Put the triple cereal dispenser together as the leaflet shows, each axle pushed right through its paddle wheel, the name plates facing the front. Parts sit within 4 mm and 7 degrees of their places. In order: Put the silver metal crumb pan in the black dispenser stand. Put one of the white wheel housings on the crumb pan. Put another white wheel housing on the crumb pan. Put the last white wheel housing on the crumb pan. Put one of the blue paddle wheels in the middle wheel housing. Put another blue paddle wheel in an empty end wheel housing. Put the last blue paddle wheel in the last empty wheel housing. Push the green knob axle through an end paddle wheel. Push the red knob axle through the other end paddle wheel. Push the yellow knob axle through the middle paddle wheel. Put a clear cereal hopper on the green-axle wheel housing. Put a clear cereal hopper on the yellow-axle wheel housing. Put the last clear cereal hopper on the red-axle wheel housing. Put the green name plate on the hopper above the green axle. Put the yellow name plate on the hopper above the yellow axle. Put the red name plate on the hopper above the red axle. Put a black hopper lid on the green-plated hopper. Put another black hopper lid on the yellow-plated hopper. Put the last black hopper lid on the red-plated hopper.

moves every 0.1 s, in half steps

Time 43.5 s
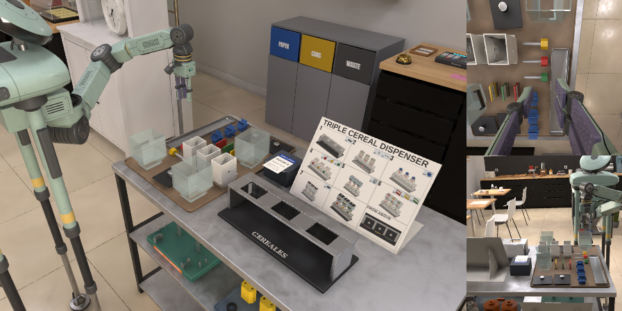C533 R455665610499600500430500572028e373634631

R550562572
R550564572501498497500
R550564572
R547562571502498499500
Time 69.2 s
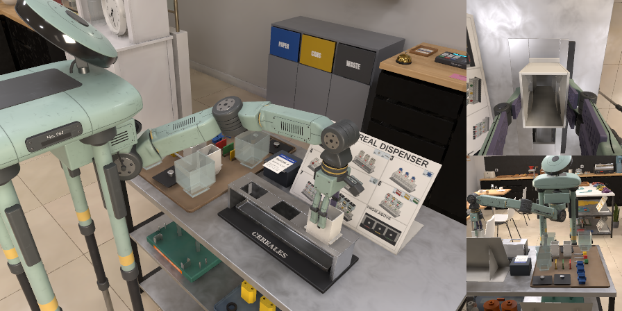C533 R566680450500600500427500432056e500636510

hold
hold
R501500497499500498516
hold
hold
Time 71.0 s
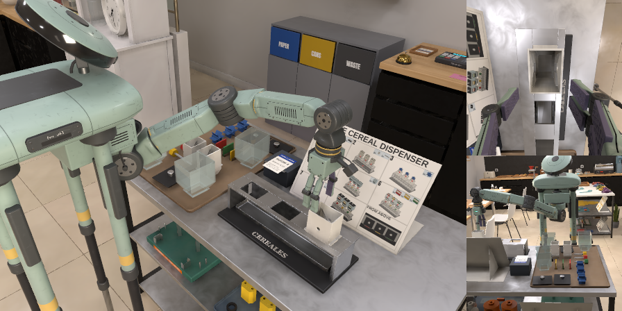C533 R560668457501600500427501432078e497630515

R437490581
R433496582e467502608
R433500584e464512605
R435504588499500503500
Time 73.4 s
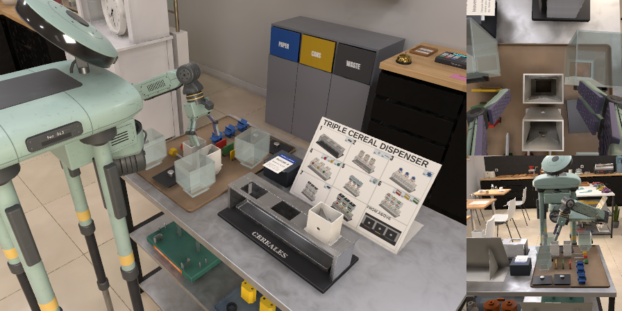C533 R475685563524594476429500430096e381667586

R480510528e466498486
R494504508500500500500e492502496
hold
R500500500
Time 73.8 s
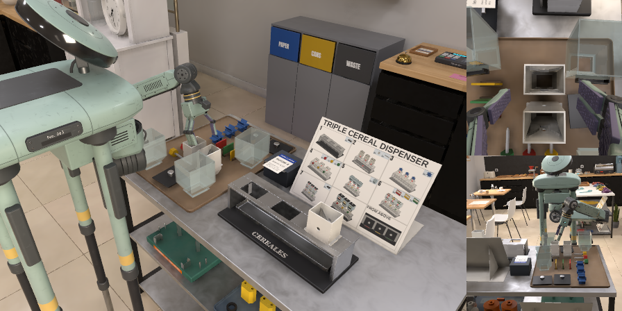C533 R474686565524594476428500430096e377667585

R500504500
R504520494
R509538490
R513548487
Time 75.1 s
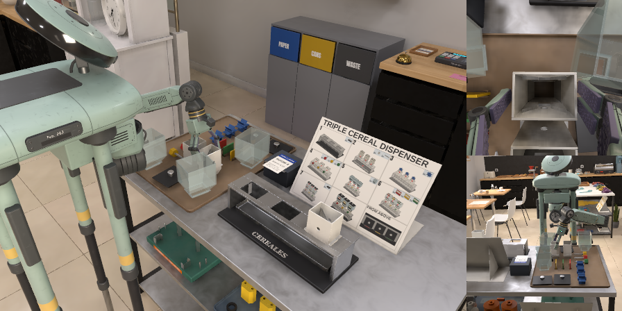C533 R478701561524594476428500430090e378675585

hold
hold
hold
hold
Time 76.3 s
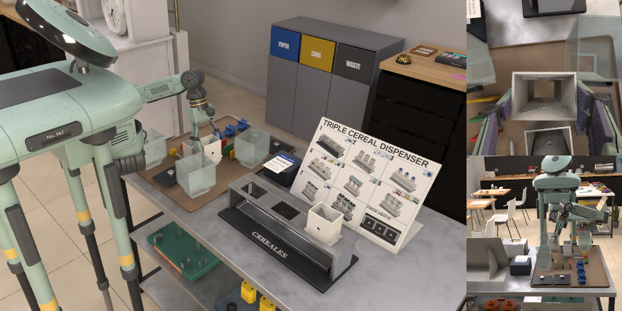C533 R478688560519595475419501441075e384666588

R518422477505534503500e541416507
R526428464505536503500e551418506
R533440455504536501500e566438507
R539454447504536501500e566436501
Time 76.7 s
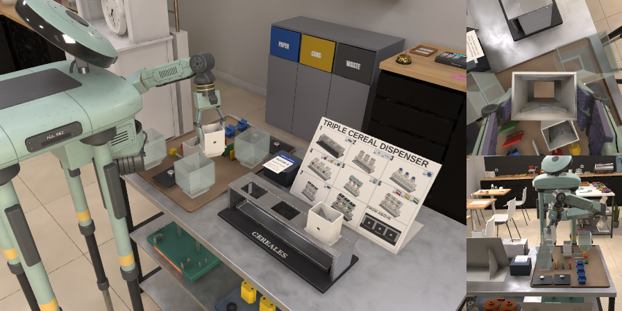C533 R483672553511596475406502465075e396650589

R543464441503536501500e570436495
R546474438501534502500e581454496
R550482435501534502500
R551486432500536500500
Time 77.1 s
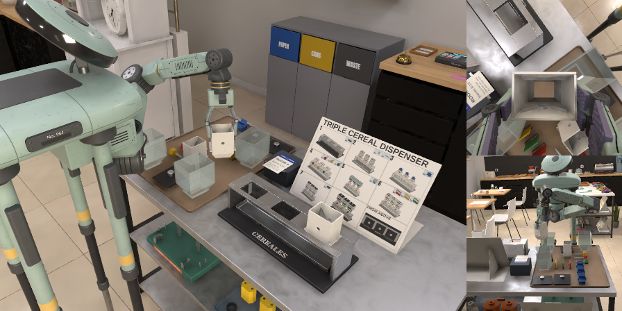C533 R493666539502597475400500491075e415639588

R551490432500536500500
R549494433500534500500
R550494430498536501500
R551496432496536501500
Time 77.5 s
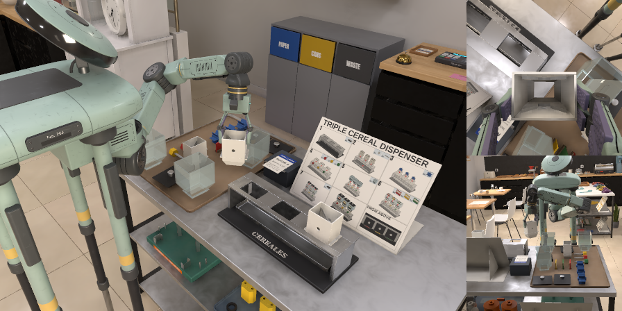C533 R505664524494597475402499519075e437636585

R551500432496534501500
R549500433498534501500
R550500430496536501500e590496455
R551502432494536502500
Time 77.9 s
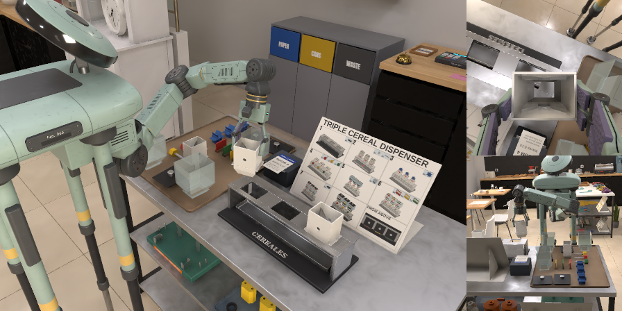C533 R516664509486596476410498544075e457636577

R551504432494534500500
R551508432494534500500
R546508438494532500500
R539508447494528500500
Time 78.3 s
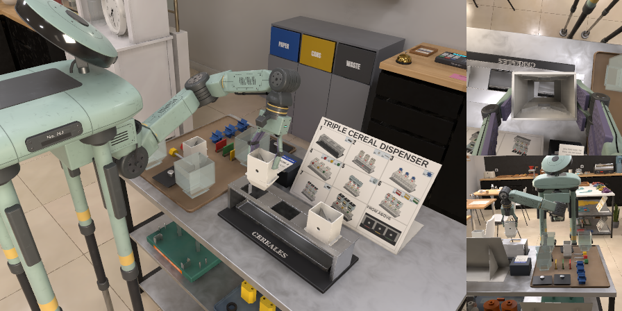C533 R527666495478594476425499566075e475638565

R528508463496520499500
R514504480498510501500
R506500492
hold
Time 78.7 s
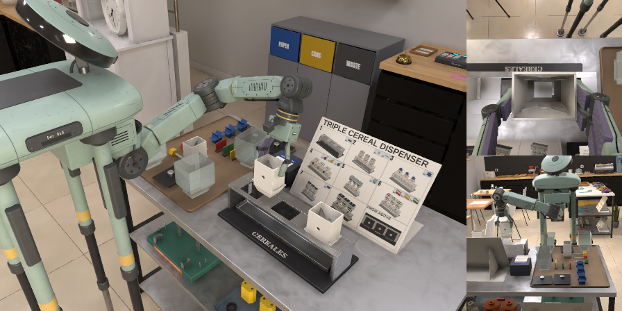C533 R531667489475594477432500573075e481640559

hold
hold
hold
R517504482
R537508460
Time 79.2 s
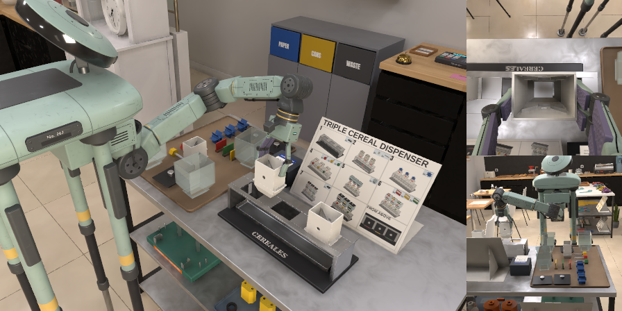C533 R532667488475594476432500573075e482640558

R551512445
R552512442
R538520457
R525528475
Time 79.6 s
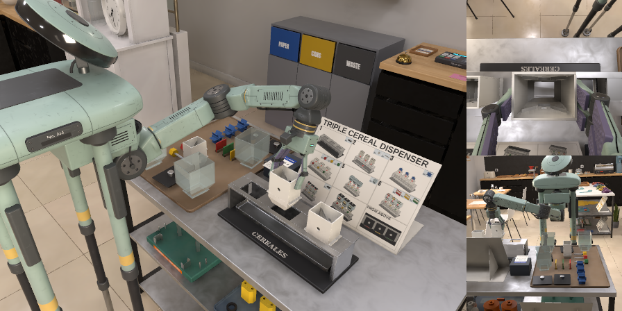C533 R542670477474594477432499573075e491641546

R511532490
R503530497
R500528500e500506506
R500528500
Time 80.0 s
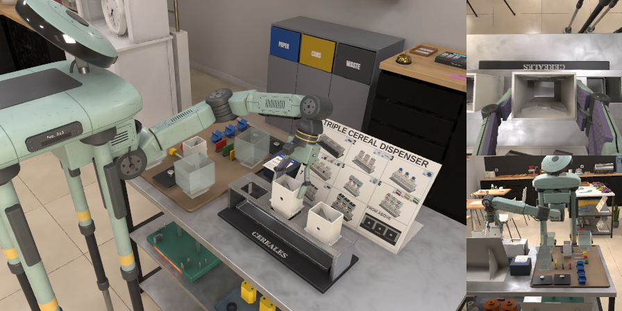C533 R543677476475594477432500573075e492644546

R498526501
R500524500
R500514500
hold
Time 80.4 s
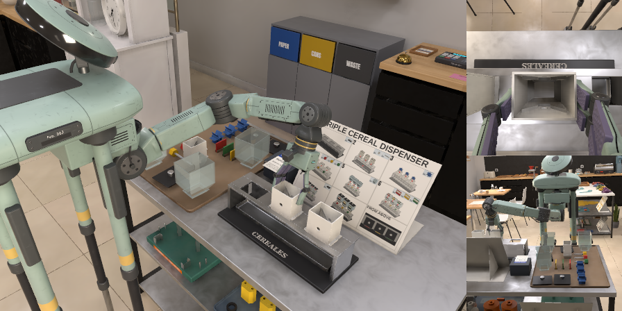C533 R543682475475594476432500573075e492646547

hold
R500500500
hold
R500500500500500500517
hold
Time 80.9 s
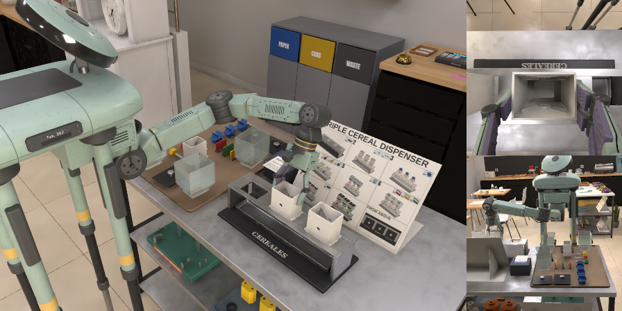C533 R543682475475594477432500573078e492646547

hold
hold
hold
hold
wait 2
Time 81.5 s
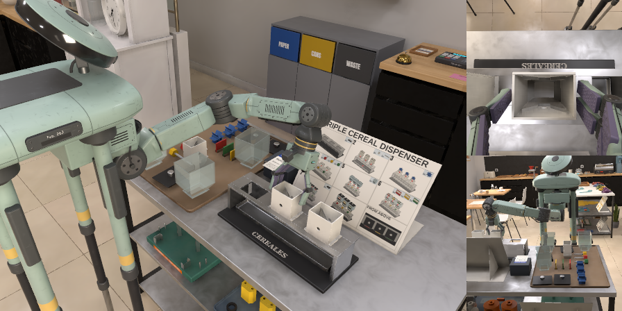C533 R543682475475594477432500573092e492646547

R506476506
R513450513
R510430516
R501422516
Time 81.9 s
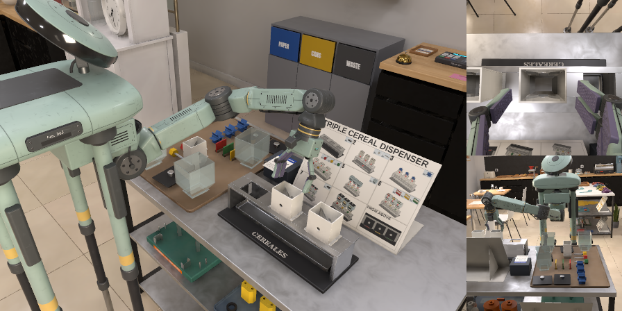C533 R545670478475594476432500573092e492642545

R484436527
R467456541500500500484
R450478559
R438490574
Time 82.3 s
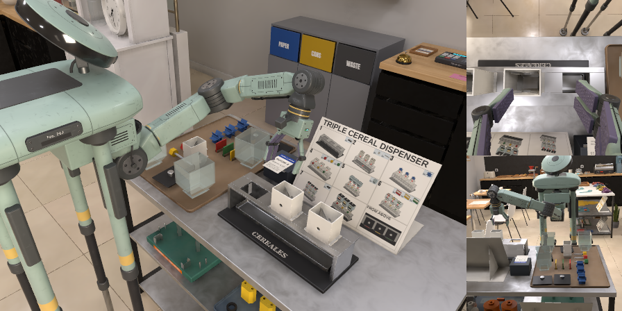C533 R537662488476594476432501573085e486637552

R432498580502500499500e436500579
R431504583504500499500e429500577
R431508583506502498500
R431512583507500496500e419504567
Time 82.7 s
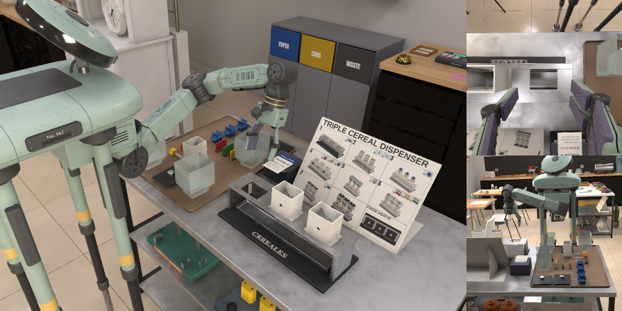C533 R522663506478595479432500573076e471638568

R431514583506500494500e404484560
R431514583507500496500e397486556
R432516580507500496500e405502549
R434520579507500496500e405512545
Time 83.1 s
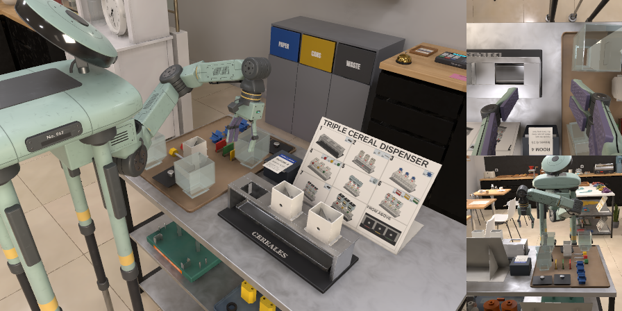C533 R507666524484597484431500573076e450637581

R433520582508500493500e390496535
R431520583508500493500e387498528
R431520583508500493500e389510523
R434522579506498494500e386502511
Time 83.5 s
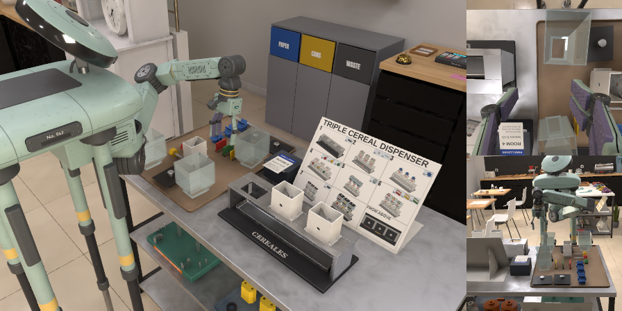C533 R492671542490599489431501573076e425638588

R434524579507498496500e380498503
R432524580509500495500e383494491
R432526580508500493500e386510488
R434528579508500493500e390510480
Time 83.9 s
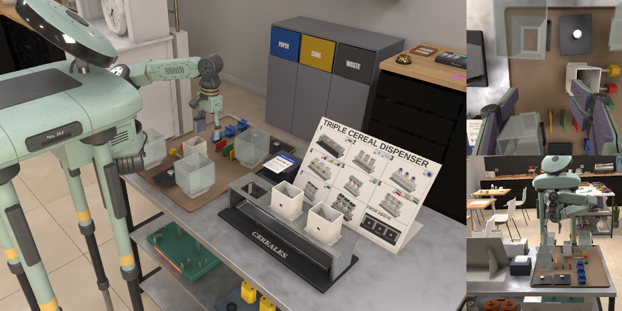C533 R477676559495600495431501572076e399638587

R435532577506500494500e396510474
R440532573506498494500e407520475
R449532562506498494500e420508468
R461526547505500496500e441496469
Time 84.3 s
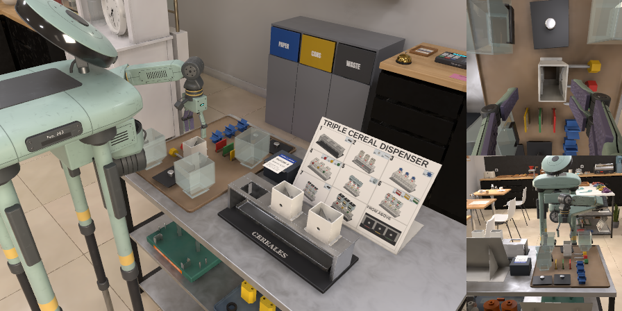C533 R465683573500600499430501572076e378642581

R481512524504500499500
hold
hold
R500500500
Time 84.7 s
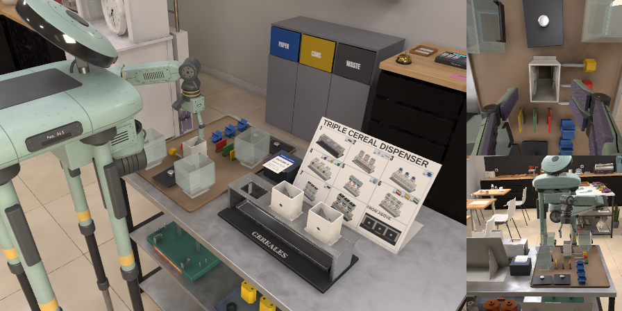C533 R464684575500600500430501572076e375641579

R500504500
R500520500
R500540500
R500552500
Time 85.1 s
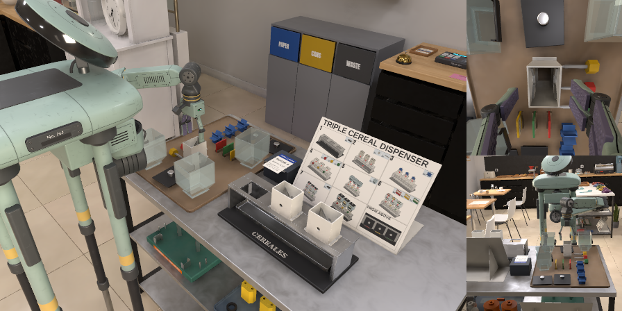C533 R463690575500600500430500572076e374643579

R500554500
R500550500
R500542500
R500526500
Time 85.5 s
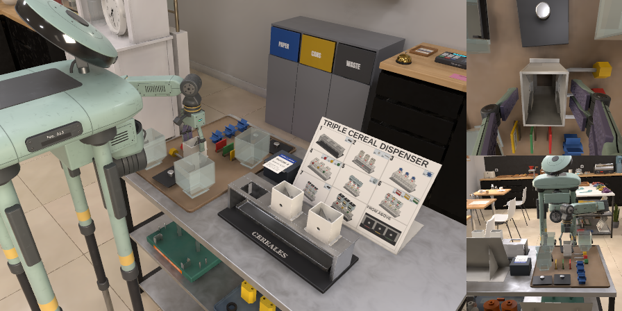C533 R463700575500600499430500572076e374649580

hold
hold
R500498500500500500470
R500500500
hold
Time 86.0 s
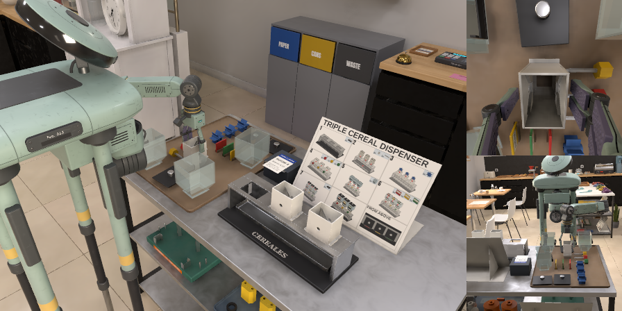C533 R463701575500600500430500572073e374649580

hold
hold
hold
hold
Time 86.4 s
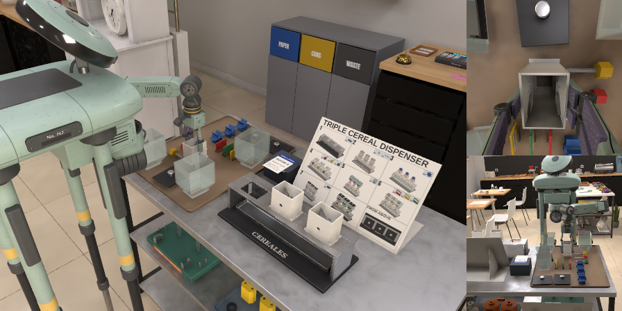C533 R463701575500600500430500572056e374649580

hold
hold
hold
R506476498500496500500
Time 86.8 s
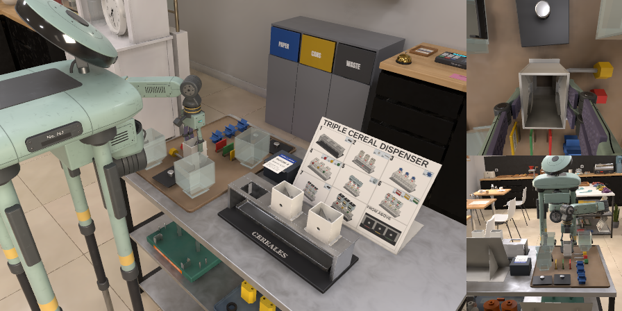C533 R463701575500600500430500572056e374649580

R511454494500488500500
R521440489500478500500
R533440480500468500500e535442499
R542444473500464500500
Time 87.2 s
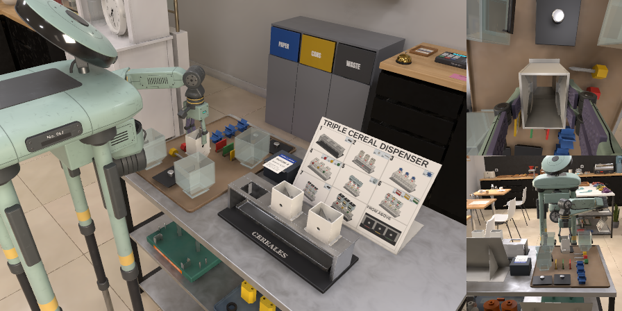C533 R468689573500600500420500560056e379640580

R543448466500462500500
R543452458500462500500e551470508
R543458454500462500500e555484513
R545462451500462500500e562490515
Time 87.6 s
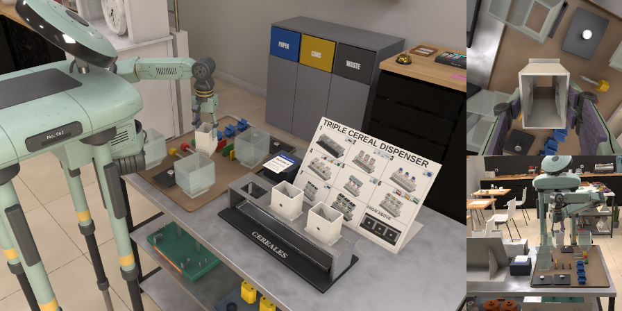C533 R478679564500600500406500534056e390632581

R546466449500464500500e561484511
R545470447499464498500e563488510
R544474443499462498500e563484504
R543476441498462501500e567490505
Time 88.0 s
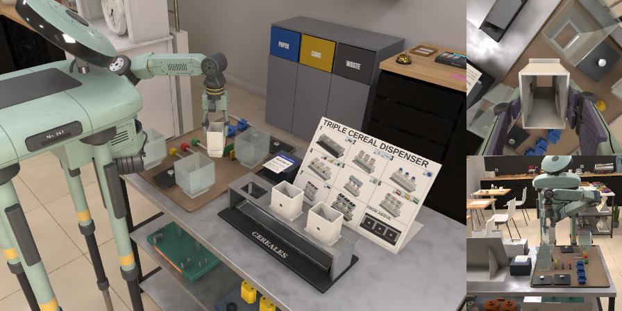C533 R487672552500600500400500507056e404628583

R543476439498462501500e576498506
R541480440499462498500e572496501
R542484437499462498500e570492495
R541486433500462500500e576496493
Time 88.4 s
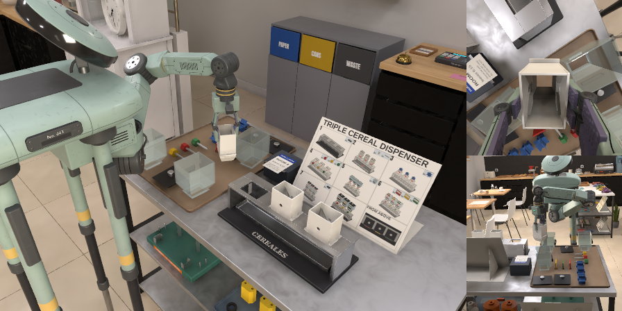C533 R497668539501600500402501478056e420627583

R539488434500462500500e580502492
R535492435499462498500e571496486
R532494432499462498500e566496484
R527498430500462500500e565494480
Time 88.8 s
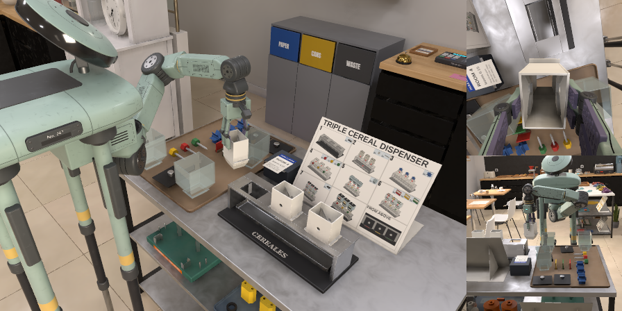C533 R505666524501600500413501451056e437626580

R521504432498464501500e563504481
R516504442497470499500e559514486
R511504456499478498500e547518490
R504502475500488500500e528510495
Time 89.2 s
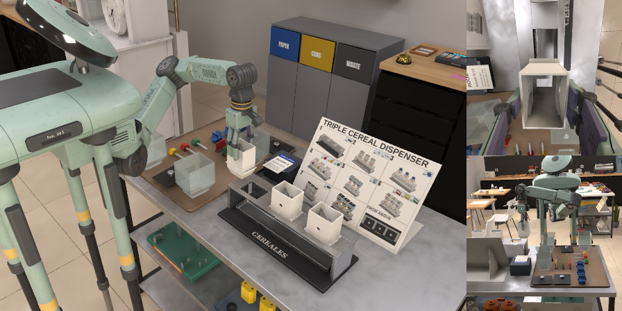C533 R508666512501600500426501433056e449628577

hold
hold
hold
R502500499
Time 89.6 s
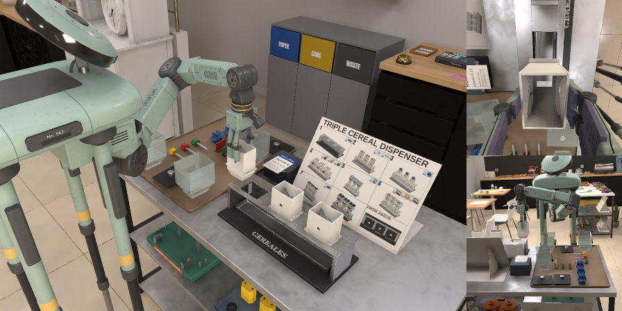C533 R508667511501600500427501432056e450628577

R503500497
R516502484
R531506468
R542508454
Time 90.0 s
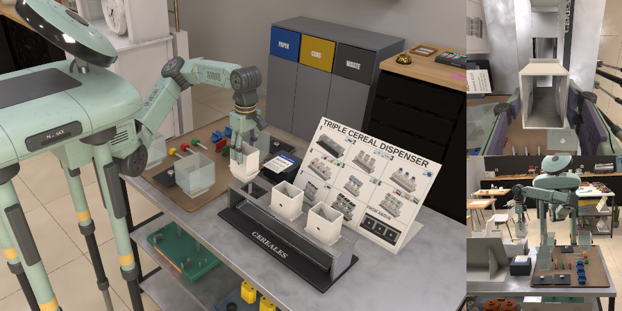C533 R512667507501600500427500432056e454627574

R543510452
R533518466499500498500e546518480
R519526481e537540498
R506530494e521536506
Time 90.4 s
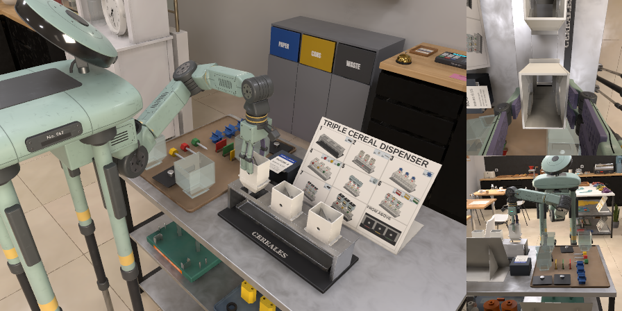C533 R519671500501600500427501432056e465630569

R501528497
R500528500
R500528500
R500528500
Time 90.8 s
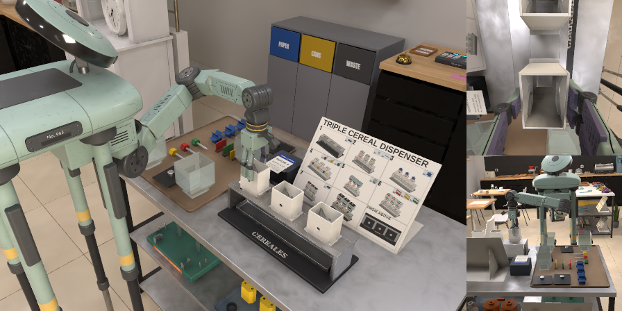C533 R519678499501600500427501432056e466634571

R498526501
R498514501
R500504500
hold
hold
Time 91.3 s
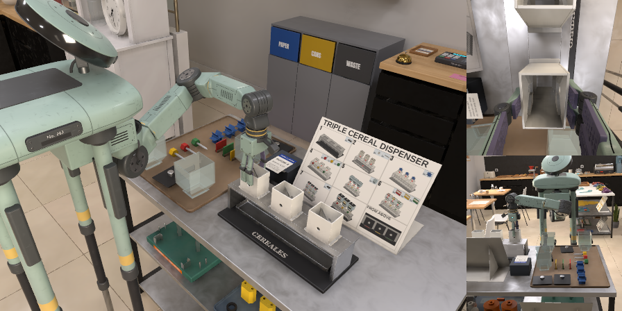C533 R519681499501600500427501432056e466636571

R500500500500500500516
hold
hold
hold
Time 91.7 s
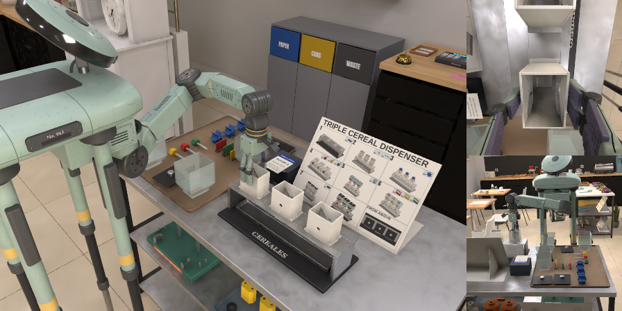C533 R519681499501600500427501432068e466636571

hold
hold
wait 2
R500474500
R499448503
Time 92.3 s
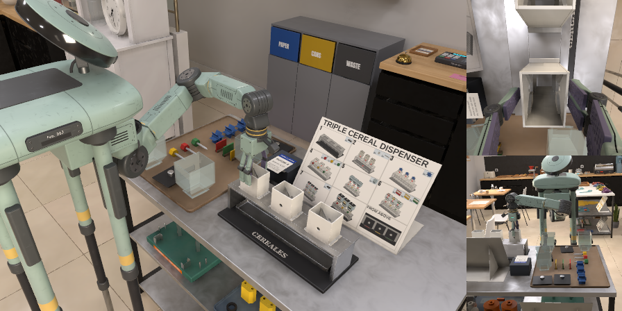C533 R519679499501600500427501432072e466635571

R494432513501500497500
R489430529505500496500
R480436553508500493500
R473444575511498490460
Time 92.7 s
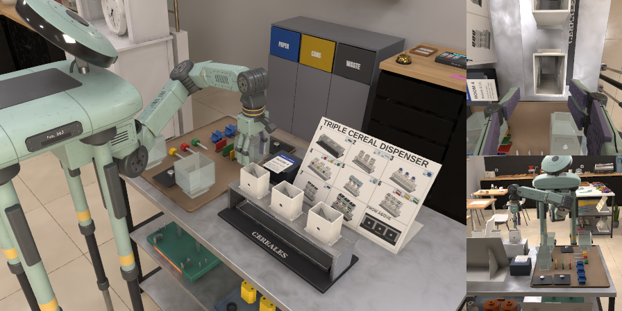C533 R517665506504600503427505432072e460628572

R467460589513498487460
R465474596513500487460
R463488597511500490460
R461498598511500490460e423532541
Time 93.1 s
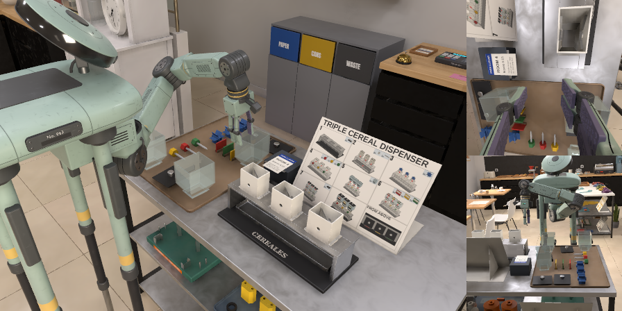C533 R509658526514598511429518432047e442629580

R462504599513498489467e406520534
R463510601513498489500e392508524
R463512597513500489500e394516519
R465516596511500490500e389516510
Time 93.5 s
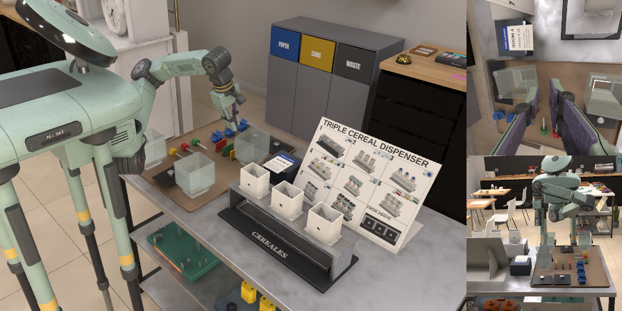C533 R501660547522595520431530434014e420634587

R465522596511498490500e393524507
R463526595511498490500e403538506
R463530595513500487500e394532494
R464532594513500487500e401534487
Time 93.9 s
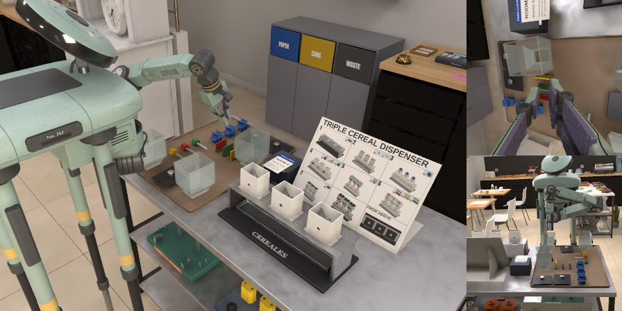C533 R493666568530591528434541437014e397640587

R464536593511498490500e414548489
R466540592508498491500
R467544589506500494500
R466550587
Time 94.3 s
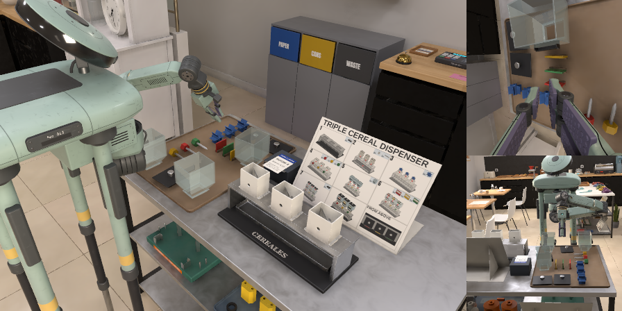C533 R485674588536587534437549439014e380653584

R468554580
R468560580
R471566571
R475572563
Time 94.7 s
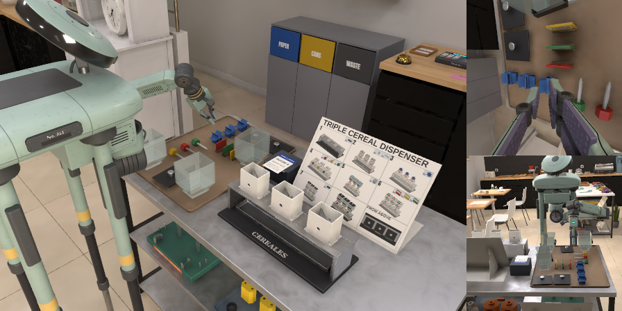C533 R478687606536587534437550440014e371665581

R483564548
R488550532
R494528515
R497510505
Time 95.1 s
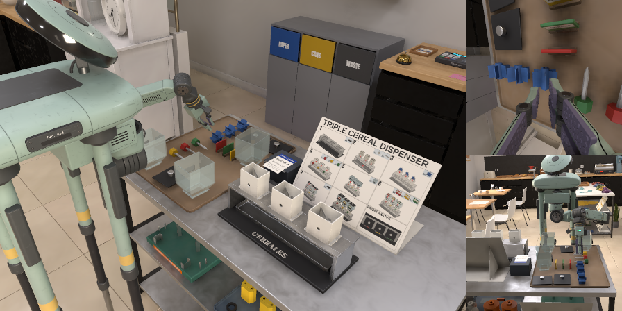C533 R475698613536587534437550440014e368672579

hold
hold
R506516504
R512532511500498500500
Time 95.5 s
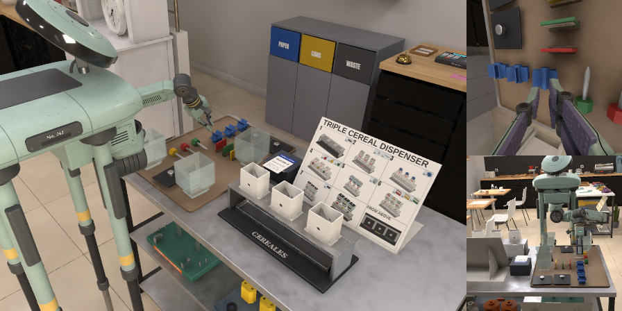C533 R476699614536587534438550440014e368673580

R516542516
R518544515
R516540516
R513532514
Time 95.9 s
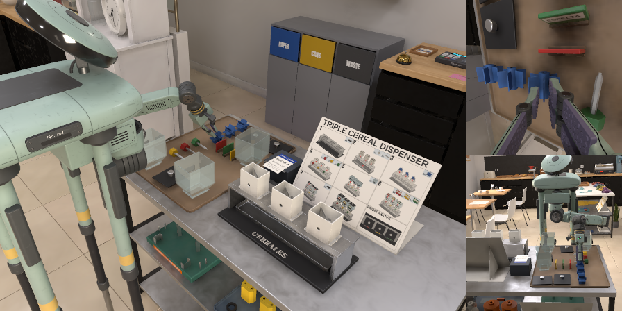C533 R479709617536587535438550439014e371677581

R507518508
hold
hold
R499500498502500499486
